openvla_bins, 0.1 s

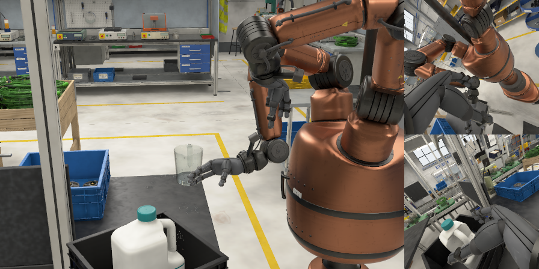R 10 121 1205, -55 52 -66, -81 -10 58, 81, tips 13 -10 103, 18 89 104, 4 90 105, -11 91 102. L 170 -37 1026, 2 94 34, -47 31 -83, 74, tips 13 4 104, 20 -83 105, 5 -83 105, -8 -34 55. Camera 897, 0 -94 -33

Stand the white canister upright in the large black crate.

130 117 128 128 128 128 255 128 128 128 128 128 128 128 128 128 128 128 128 128 128 128 128 128 128 237 128 128 128 128 128 128 128 128 128 128 128 128
